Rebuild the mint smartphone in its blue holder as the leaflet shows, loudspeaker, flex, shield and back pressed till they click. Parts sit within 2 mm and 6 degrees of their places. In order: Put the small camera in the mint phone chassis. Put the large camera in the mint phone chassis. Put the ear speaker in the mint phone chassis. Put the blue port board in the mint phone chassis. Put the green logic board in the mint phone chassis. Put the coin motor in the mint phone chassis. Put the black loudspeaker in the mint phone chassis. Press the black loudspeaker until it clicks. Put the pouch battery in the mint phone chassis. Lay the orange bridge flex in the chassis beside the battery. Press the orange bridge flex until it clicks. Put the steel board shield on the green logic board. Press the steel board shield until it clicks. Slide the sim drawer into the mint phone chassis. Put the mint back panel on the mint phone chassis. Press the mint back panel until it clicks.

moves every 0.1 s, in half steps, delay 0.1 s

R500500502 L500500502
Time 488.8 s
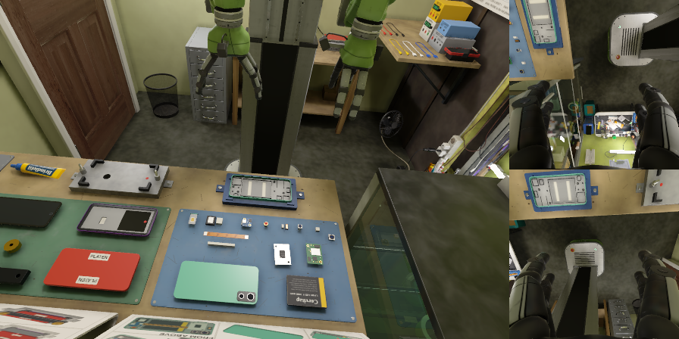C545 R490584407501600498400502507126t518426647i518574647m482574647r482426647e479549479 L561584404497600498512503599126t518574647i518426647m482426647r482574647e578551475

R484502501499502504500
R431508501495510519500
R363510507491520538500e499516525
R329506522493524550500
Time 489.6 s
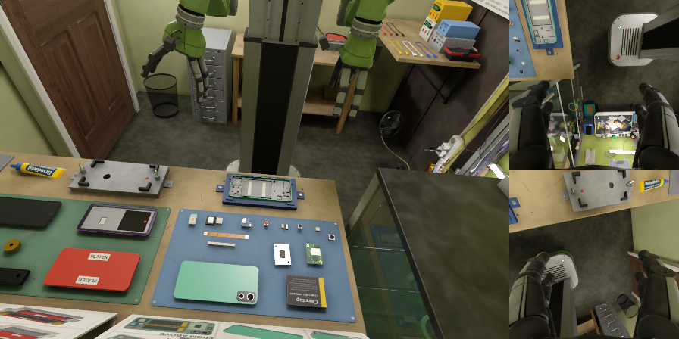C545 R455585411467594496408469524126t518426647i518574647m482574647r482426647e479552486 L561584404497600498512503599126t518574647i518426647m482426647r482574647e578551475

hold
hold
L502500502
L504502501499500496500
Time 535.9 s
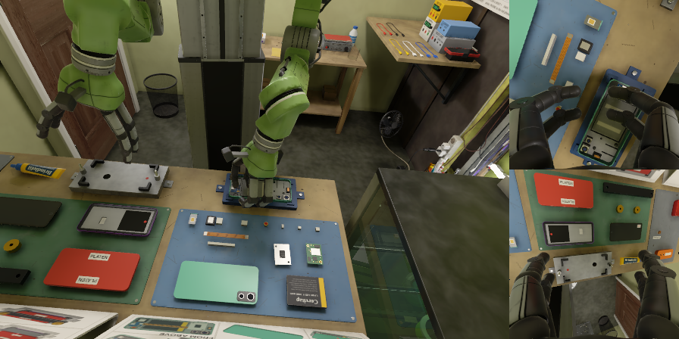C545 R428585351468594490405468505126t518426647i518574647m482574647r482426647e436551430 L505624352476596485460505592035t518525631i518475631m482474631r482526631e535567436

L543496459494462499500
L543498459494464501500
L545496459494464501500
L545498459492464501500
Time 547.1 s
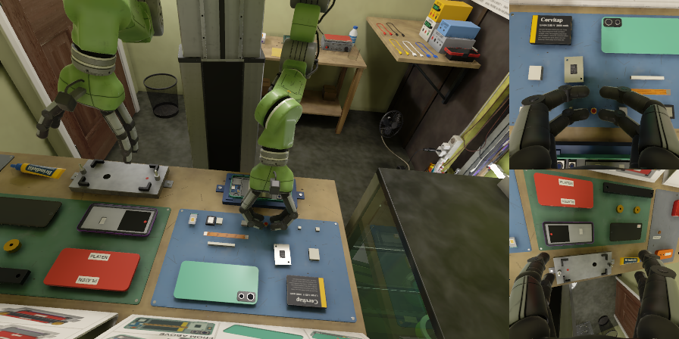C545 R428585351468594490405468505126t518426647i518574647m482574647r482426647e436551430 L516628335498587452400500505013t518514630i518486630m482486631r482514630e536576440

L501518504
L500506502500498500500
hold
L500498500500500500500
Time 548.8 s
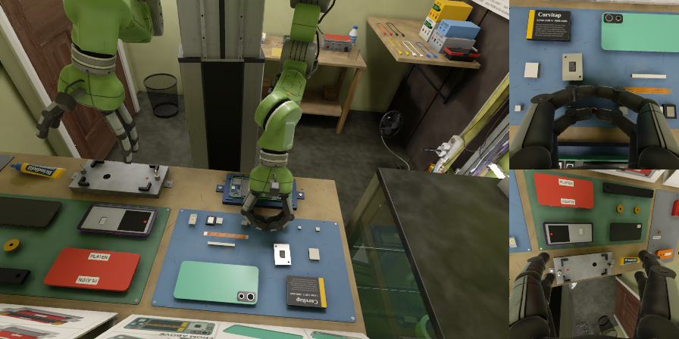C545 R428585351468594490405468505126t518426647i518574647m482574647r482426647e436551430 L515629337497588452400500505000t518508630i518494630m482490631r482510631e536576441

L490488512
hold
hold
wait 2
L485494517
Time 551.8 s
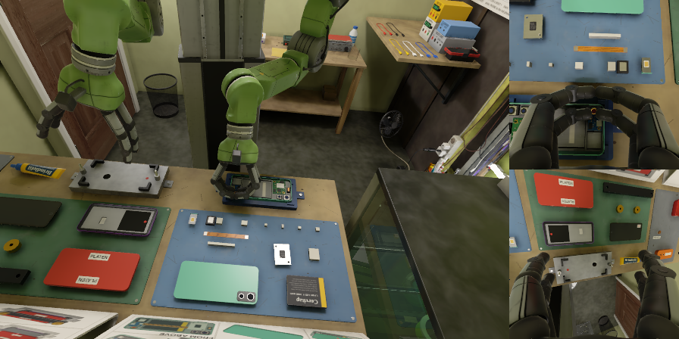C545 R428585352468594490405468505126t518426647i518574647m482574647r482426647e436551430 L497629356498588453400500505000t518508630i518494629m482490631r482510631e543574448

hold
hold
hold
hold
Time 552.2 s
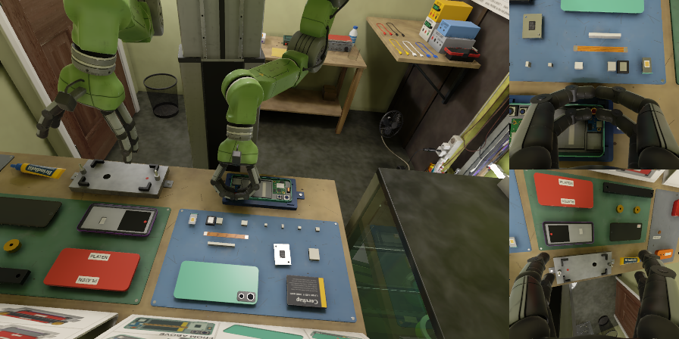C545 R428585352468594490405468505126t518426647i518574647m482574647r482426647e436551430 L497629356497588453400500505000t518508630i518494629m482490631r482510631e543574448

Lt500499500i500501500
Lt500502501i500497501m500501499r500500499
Lt500505501i500493501m500497500r500503500
Lt500506501i500492501m500496500r500504500
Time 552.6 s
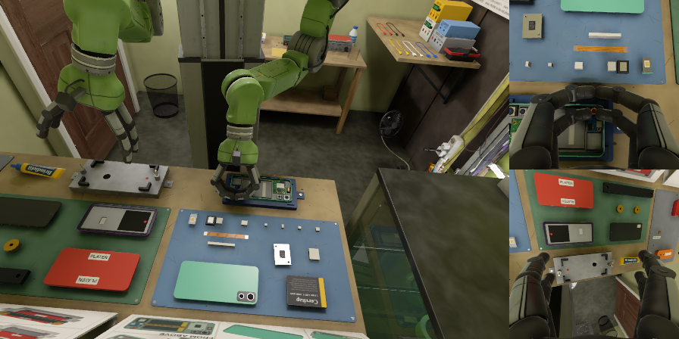C545 R428585352468594490405468505126t518426647i518574647m482574647r482426647e436551430 L497629356497588453400500505000t518509630i518493630m482490631r482510631e543574448

Lm500496500
Lt500502500i500497500r500504501
hold
hold
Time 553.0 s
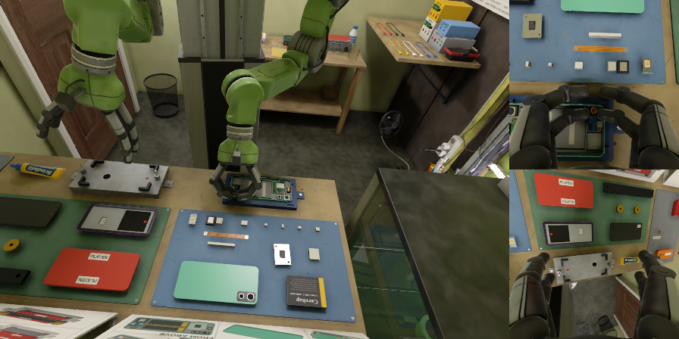C545 R428585352468594490405468505126t518426647i518574647m482574647r482426647e436551430 L497629356497588453400500505012t518514631i518486631m482486631r482513630e543574448

L500494502
L500482502
L500480500
L500488500r500499500
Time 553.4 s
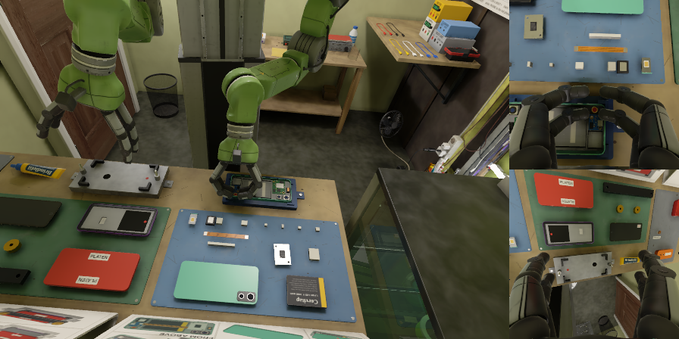C545 R428585351468594490405468505126t518426647i518574647m482574647r482426647e436551430 L498627356497588453400500505012t518514631i518486631m482486631r482515631e543574449

hold
hold
hold
L495496497504514499500t500505500i500495500m500495500r500505500
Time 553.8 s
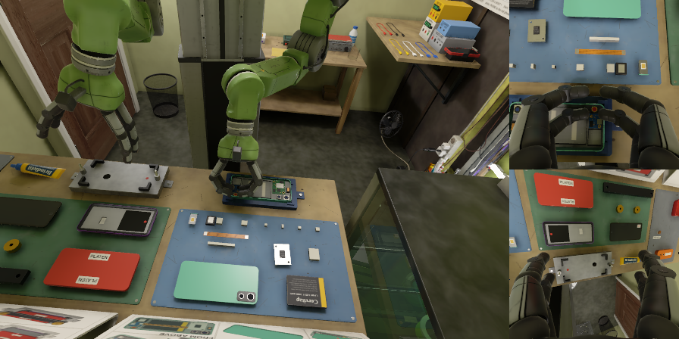C545 R428585352468594490405468505126t518426647i518574647m482574647r482426647e436551430 L498626356497588453400500505013t518514631i518486631m482486631r482514631e543573448

L488494492507530497500t500507500i500493500m500493500r500507500
L486492488507536495500
L485492486507536497500
L485494486507536497500
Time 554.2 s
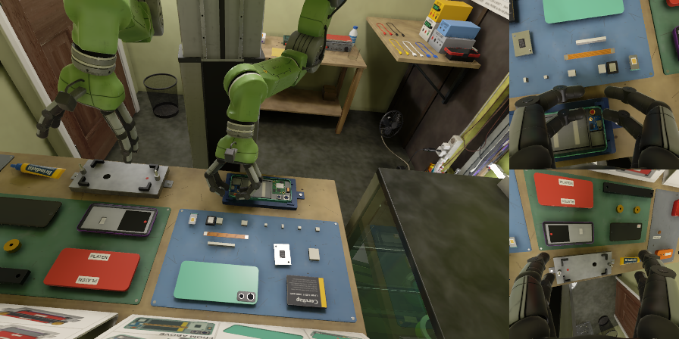C545 R428585352468594490405468505126t518426647i518574647m482574647r482426647e436551430 L495625354491590458403502525025t518521631i518480631m482480631r482520631e541574447

L485496486507536497500
L485496486506536499500
L483496485506538499500
L483498487506536499500
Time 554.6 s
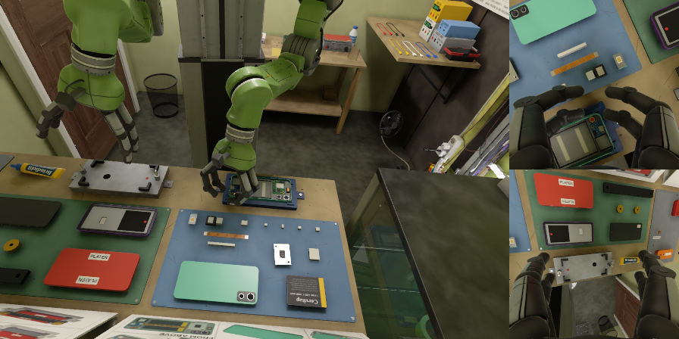C545 R428585351468594490405468505126t518426647i518574647m482574647r482426647e436551430 L491625351481593467415501553027t518521631i518479631m482479631r482521631e537574440

L483498487504536499500
L483498487502536502500
L485498486502538502500
L485500486502538502500
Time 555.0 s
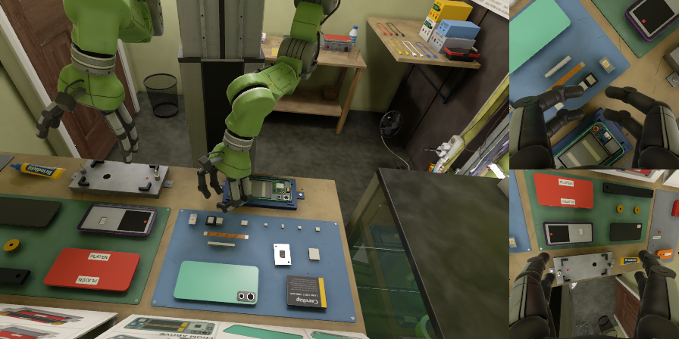C545 R428585351468594490405468505126t518426647i518574647m482574647r482426647e436551430 L487624348473593476433500574027t518521631i518479631m482479631r482521631e534574434

L486500488503536504500
L486500488501536504500
L486500488499536504500
L488502488499536506500
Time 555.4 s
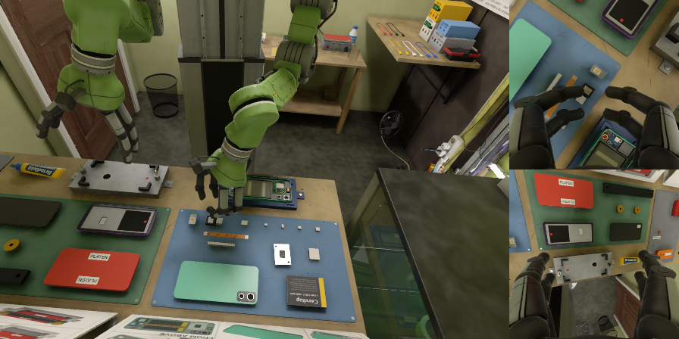C545 R428585351468594490405468505126t518426647i518574647m482574647r482426647e436551430 L484625346467593484452498588027t518521631i518479631m482479631r482521631e532574429

L488502490499536506500
Re500498500 L488504492497536507500e492506469
L488504492498536509500
L490504492498536509500
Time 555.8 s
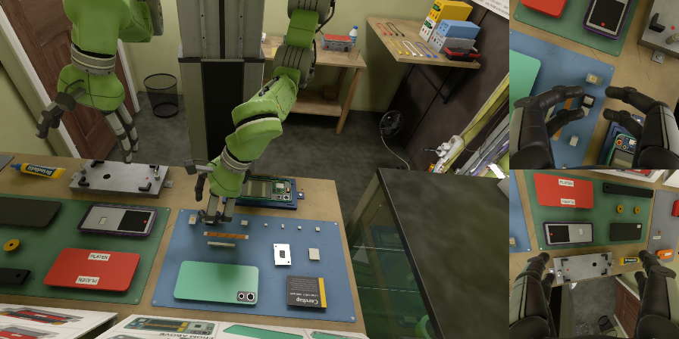C545 R428585351468594490405468505126t518426647i518574647m482574647r482426647e436551430 L481626344459591493477498597027t518521631i518479631m482479631r482521631e530574422

L493506493498534509500
L495510497496532509500
L496512499495528507500
L498506500497516505500
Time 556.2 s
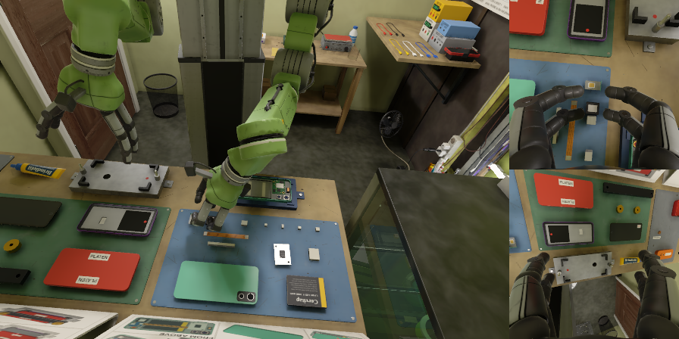C545 R428585351468594490405468505126t518426647i518574647m482574647r482426647e436551430 L479628343453588502502499600027t518521631i518479631m482479631r482521631e529574416

hold
hold
hold
hold
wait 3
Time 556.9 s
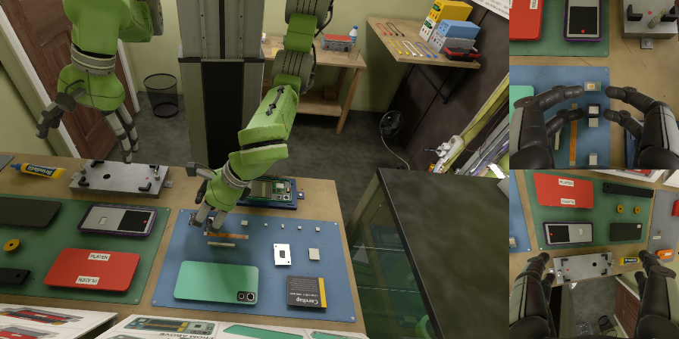C545 R428585351468594490405468505126t518426647i518574647m482574647r482426647e436551430 L479628342452587503506500600027t518521631i518479631m482479631r482521631e529574415

L500510502
L500520502
L500522502
L500516502
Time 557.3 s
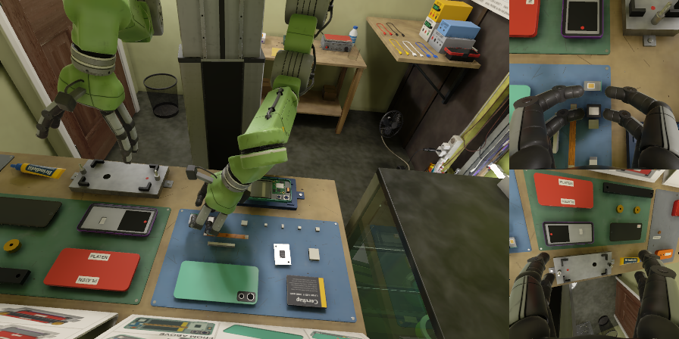C545 R428585351468594490405468505126t518426647i518574647m482574647r482426647e436551430 L479631342452587503506500600027t518521631i518479631m482479631r482521631e529575415

L501508504
hold
hold
L502500502
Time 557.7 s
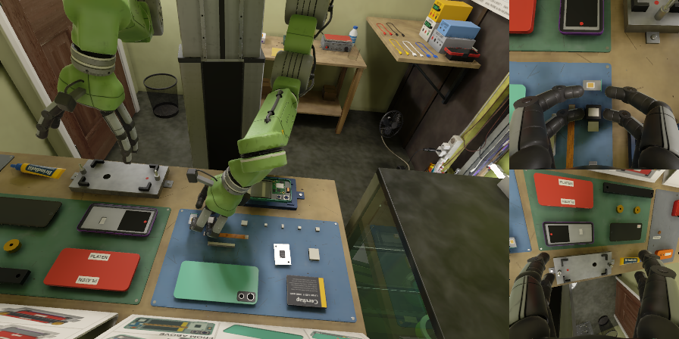C545 R428585351468594490405468505126t518426647i518574647m482574647r482426647e436551430 L479632343452587503506500600027t518521631i518479631m482479631r482521631e529575415

Lt500495500i500503500m500503500r500497500
Lt500493500i500505500m500505500r500495500
Li500505500m500505500r500495500
Lt500501499i500501499m500501499r500499499
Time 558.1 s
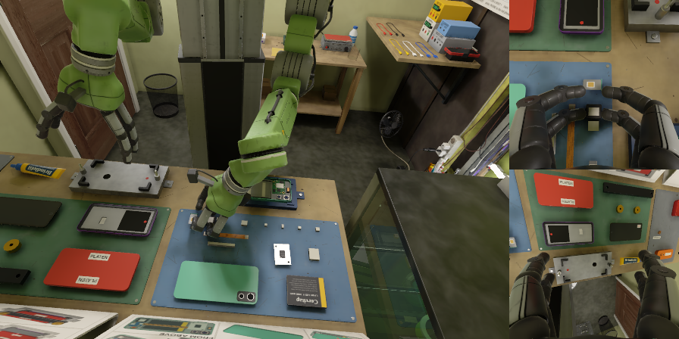C545 R428585351468594490405468505126t518426647i518574647m482574647r482426647e436551430 L479633342452587503506500600016t518515631i518483631m482482631r482517631e529575415

Lt500500499i500503498m500503498r500496498
Lt500499498i500504497m500505497r500495497
Li500504498m500505498r500495498
hold
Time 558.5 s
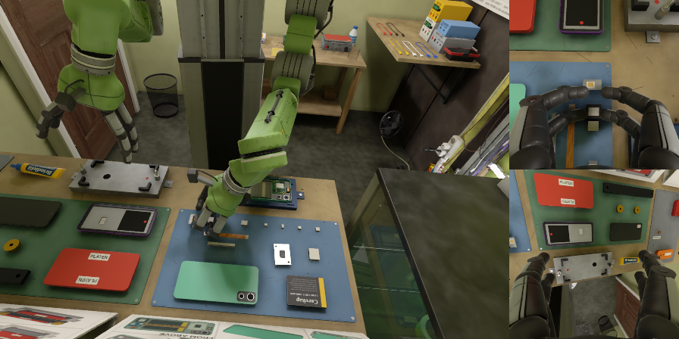C545 R428585351468594490405468505126t518426647i518574647m482574647r482426647e436551430 L479633343452587503506500600012t518515629i518487628m482483630r482517630e529575415

Lt500499500i500501500
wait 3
L500496502
L500490502
L501482506500502500500
L505478513
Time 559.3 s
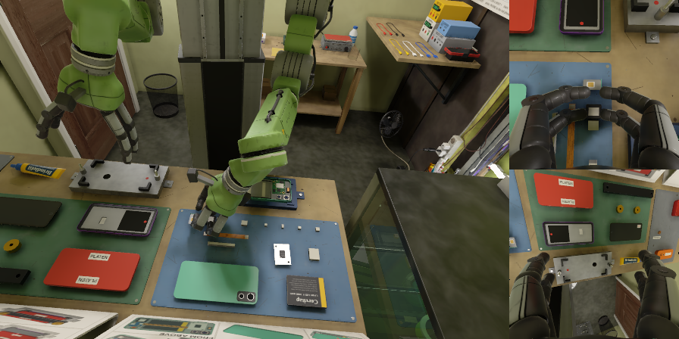C545 R428585351468594490405468505126t518426647i518574647m482574647r482426647e436551430 L479631343452588503506500600011t518514629i518487628m482483630r482517630e529574415

L508480519
L507488515
hold
hold
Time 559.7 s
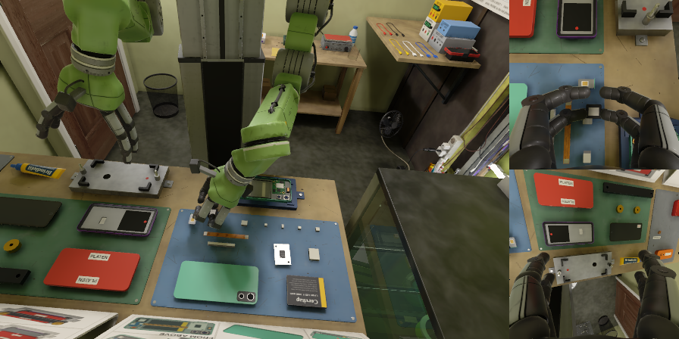C545 R428585352468594490405468505126t518426647i518574647m482574647r482426647e436551430 L480628345452588503507500600011t518514629i518487628m482483630r482517630e530574418

hold
L508488523
L521480549500498498500
L532480575
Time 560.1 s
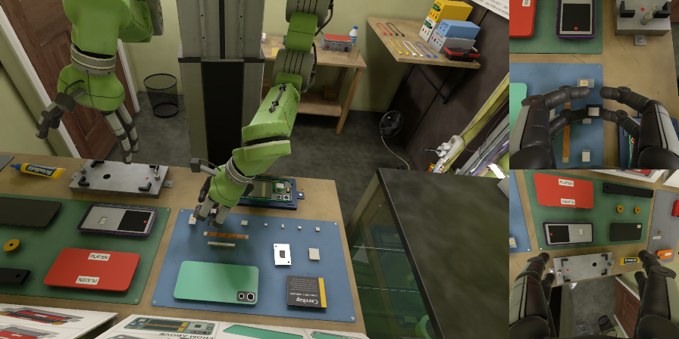C545 R428585351468594490405468505126t518426647i518574647m482574647r482426647e436551430 L481628347452588503507500600011t518514629i518487628m482483630r482517630e531574419

L539488588
L539496588
L535504579500500500500
L528512560
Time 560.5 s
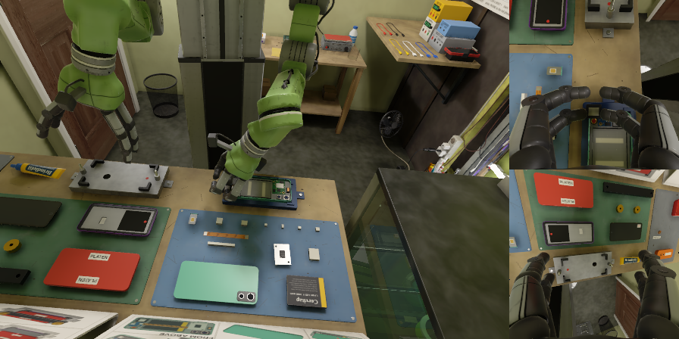C545 R428585352468594490405468505126t518426647i518574647m482574647r482426647e436551430 L489625365452588502506501600011t518514629i518487628m482483630r482517630e536574441

L518518541
L508512521
L503504507
hold
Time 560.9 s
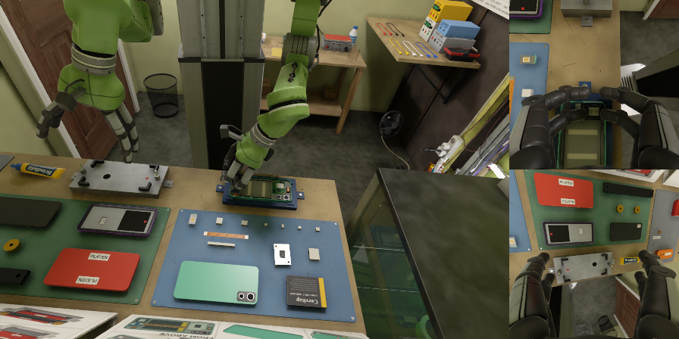C545 R428585352468594490405468505126t518426647i518574647m482574647r482426647e436551430 L493627373452588502506501600011t518514629i518487628m482483630r482517630e537574447

L500500502
hold
L500506502
L500512502
L500510502
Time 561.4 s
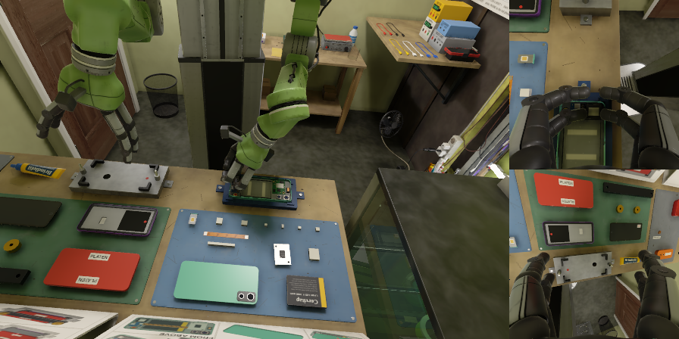C545 R428585352468594490405468505126t518426647i518574647m482574647r482426647e436551430 L493629373453588502506500600011t518514629i518487628m482483630r482517630e537574447

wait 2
Lt500501500
Lt500503501i500497501m500502499r500499499
Lt500505501i500494502m500499500r500502500
Lt500505501i500493502m500497500r500503500
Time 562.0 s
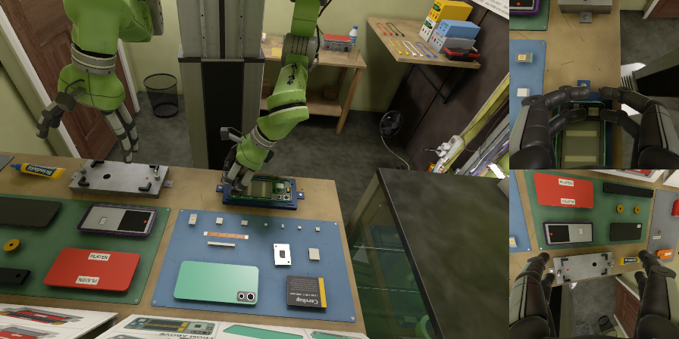C545 R428585352468594490405468505126t518426647i518574647m482574647r482426647e436551430 L493629373453588502506500600014t518516629i518486629m482483630r482517630e537574447

Lt500503501r500503501
Lr500504502
L500494502
L500482502
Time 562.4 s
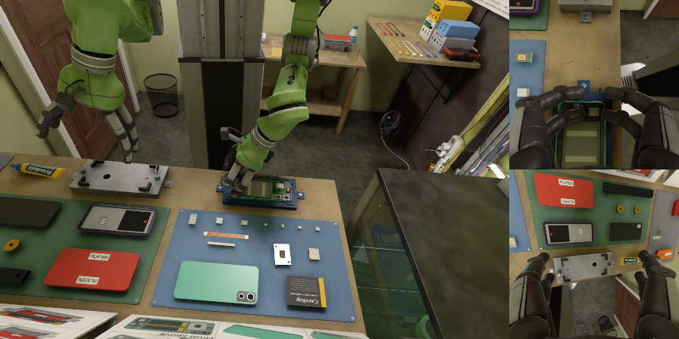C545 R428585351468594490405468505126t518426647i518574647m482574647r482426647e436551430 L493629373453588502506500600024t518520631i518480630m482480630r482519630e537574447

L500480500
L500488500r500499500
hold
Lr500499499
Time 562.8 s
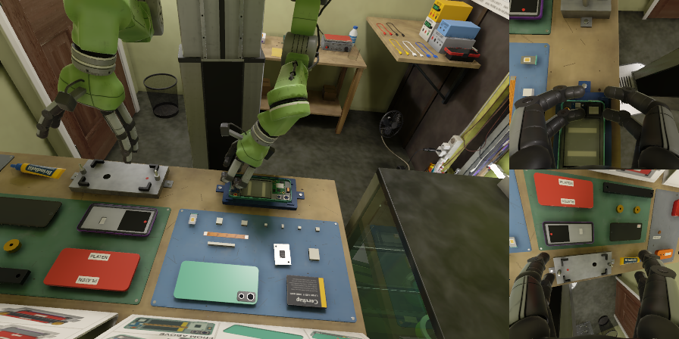C545 R428585352468594490405468505126t518426647i518574647m482574647r482426647e436551430 L493626373453588502506501600024t518520631i518480630m482480630r482520631e537574447

hold
Lt500495500i500504501m500505500r500495500
L498500502r500495500
Lt500496500i500505500m500505500r500495500
L498500500t500497500i500505500m500505500r500495500
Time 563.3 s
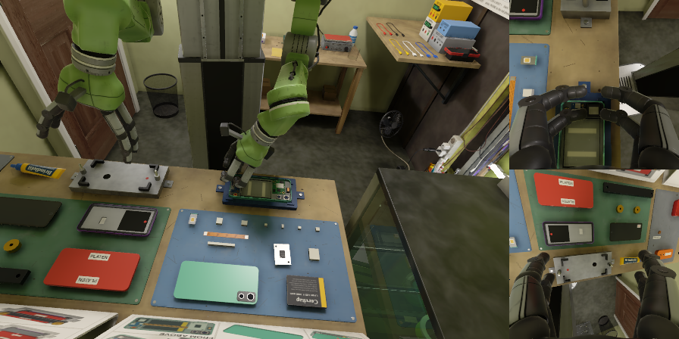C545 R428585352468594490405468505126t518426647i518574647m482574647r482426647e436551430 L493626373453588502506500600015t518515631i518484631m482484630r482515631e537574447

L498502500i500505500m500505500r500495500
L498502500502500502500t500497500i500505500m500505500r500495500
L498504502t500497500
L498506502t500501500i500501500m500501500r500499500
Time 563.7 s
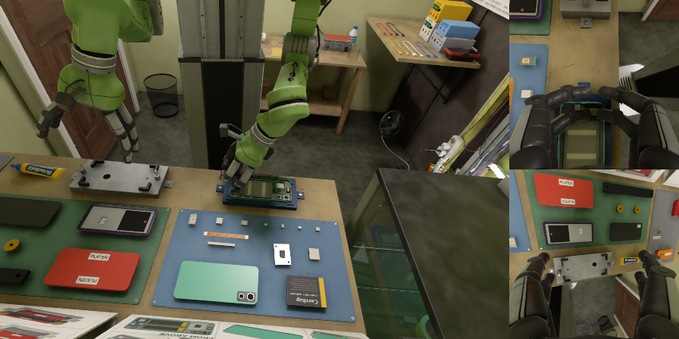C545 R428585352468594490405468505126t518426647i518574647m482574647r482426647e436551430 L492627373452588503506500600008t518512631i518489631m482489631r482510631e537574446

L498510502t500496497i500508496m500507496r500492496
L500512500t500498500i500501500m500501500r500499500
L500512500t500496499i500505498m500505498r500495498
L498512500t500500502i500497502m500498502r500503502
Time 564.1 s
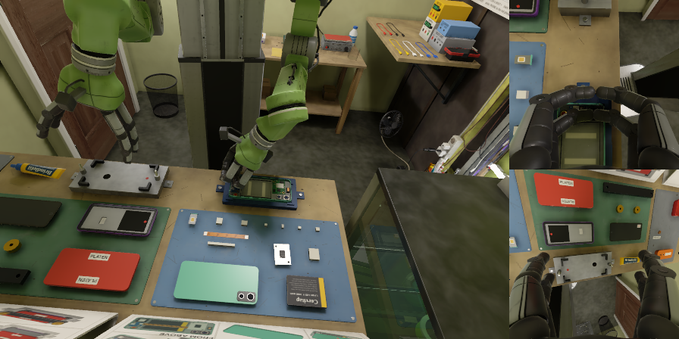C545 R428585352468594490405468505126t518426647i518574647m482574647r482426647e436551430 L492629373452588503506500600000t518509630i518493629m482493629r482507629e537574446

L496518503t500500501
L496522503i500497501m500497502r500503502
L497524505m500496503r500503503
L497522505m500495504r500503504
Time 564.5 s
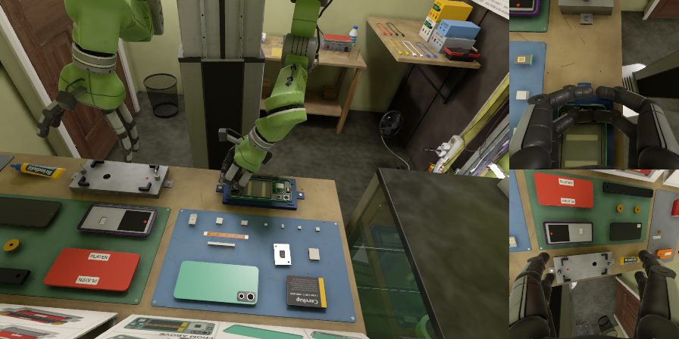C545 R428585352468594489405468505126t518426647i518574647m482574647r482426647e436551430 L492630372452588502506500600002t518509631i518491631m482494627r482508627e537575446

Lm500494506r500503506
Lr500504506
Lm500493507r500504507
L499508504t500506500i500494500m500486507r500512507
L498486502502502502500t500512500i500488500m500477507r500520507e500502500
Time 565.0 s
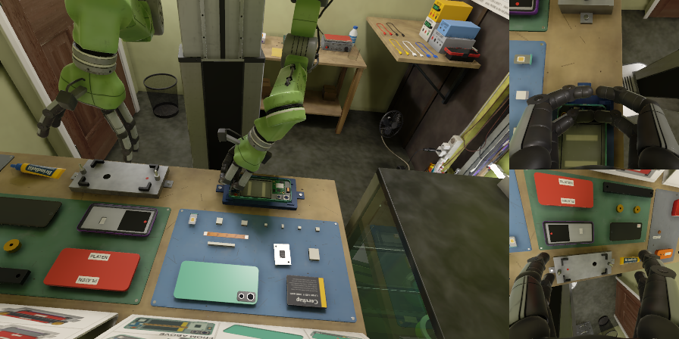C545 R428585352468594489405468505126t518426647i518574647m482574647r482426647e436551430 L492630373453588502505500600003t518509631i518490630m482493628r482507628e537575446

L509472484501502494500t500516500i500484500m500469505r500529505e497500482
L530466454499500482500t500517501i500482500m500470500r500529500e489496453
L548472430499500474500t500514503i500485503m500488500r500513500e485492432
L554478421499500472500m500500501r500502500e485492419
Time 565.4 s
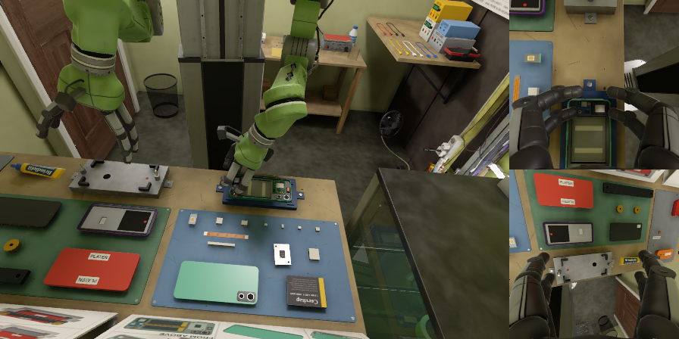C545 R428585351468594490405468505126t518426647i518574647m482574647r482426647e436551430 L496625366461592503506500600041t518529632i518472631m482461633r482537633e535574437

L556484416499500472500m500506501r500496501
L557488416497500472500
L557490416497500474500r500498500
L556492418497498474500
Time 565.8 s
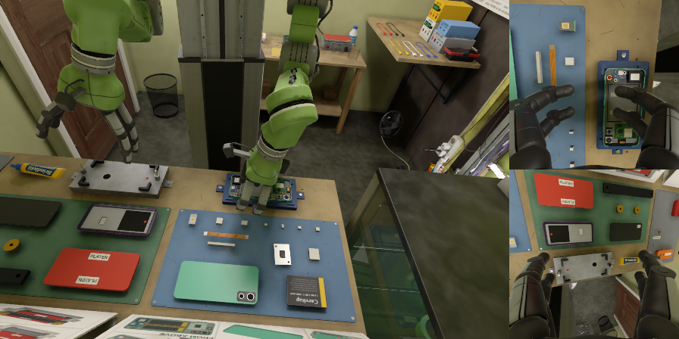C545 R428585351468594489405468505126t518426647i518574647m482574647r482426647e436551430 L508622348479598502506499600053t518535634i518466633m482465634r482535634e533572420

L554496419497498474500
L556498418497500474500
L556500418497500472500
L554502419497500472500
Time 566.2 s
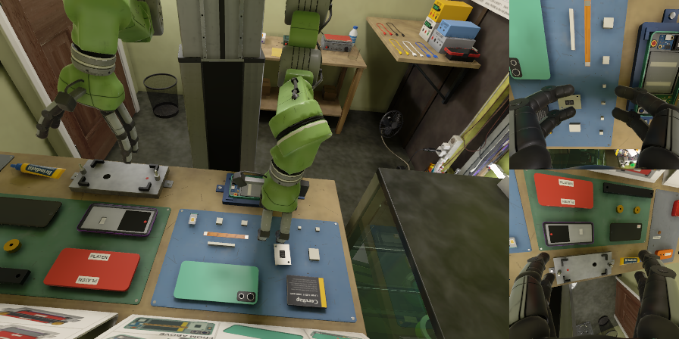C545 R428585351468594489405468505126t518426647i518574647m482574647r482426647e436551430 L519622333495600501505499600053t518535634i518466633m482465634r482535634e531569408

L554504419495500472500
L554508421495500472500
L549512426495500474500
L542516433495500474500
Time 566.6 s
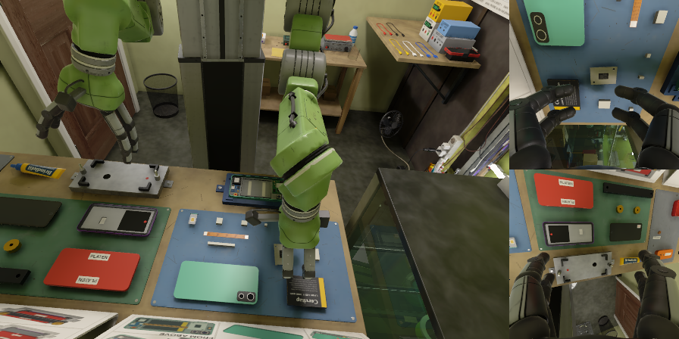C545 R428585351468594489405468505126t518426647i518574647m482574647r482426647e436551430 L532623313516599500505499600053t518535634i518466633m482465634r482535634e530562388

L533520447496502476500
L524522465496502480500
L513518481496500489500
L505510493497500494500
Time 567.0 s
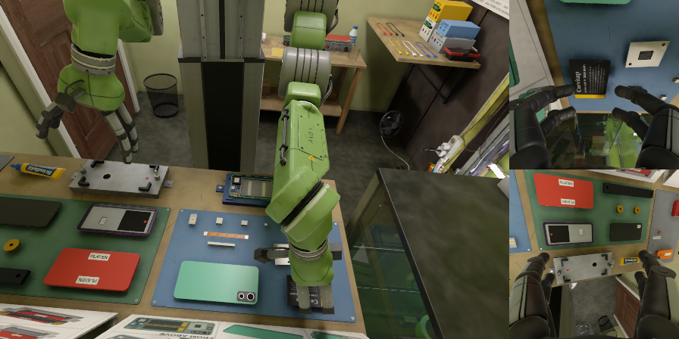C545 R428585351468594490405468505126t518426647i518574647m482574647r482426647e436551430 L539627303531595500505499600053t518535634i518466633m482465634r482535634e528558379

hold
hold
hold
L500512502498500500500
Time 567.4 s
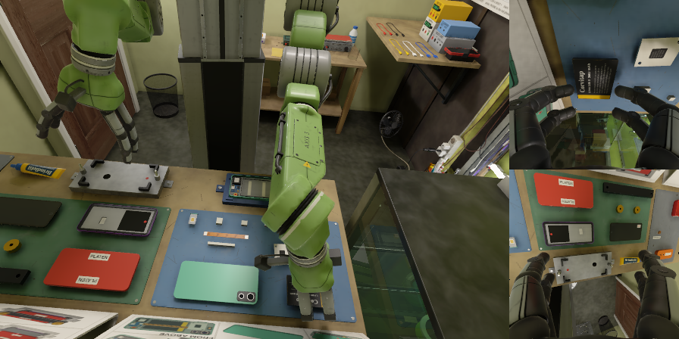C545 R428585351468594490405468505126t518426647i518574647m482574647r482426647e436551430 L539628302532595499505500600053t518535634i518466633m482465634r482535634e528558379

L500522502
L500518502498500500500
hold
hold
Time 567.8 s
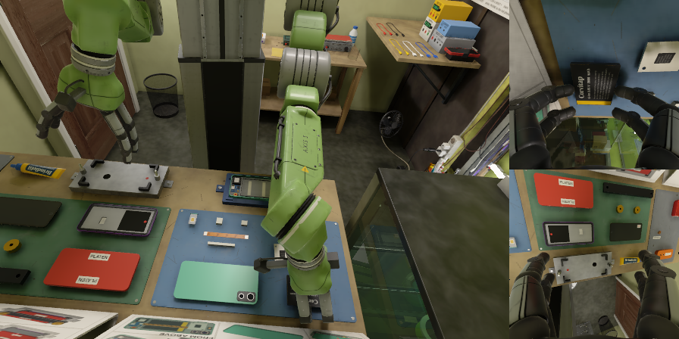C545 R428585351468594490405468505126t518426647i518574647m482574647r482426647e436551430 L539632302532595498505501600053t518535634i518466633m482465634r482535634e528559379

L501498504t500499500
hold
hold
Lt500498497i500503497m500503496r500497497
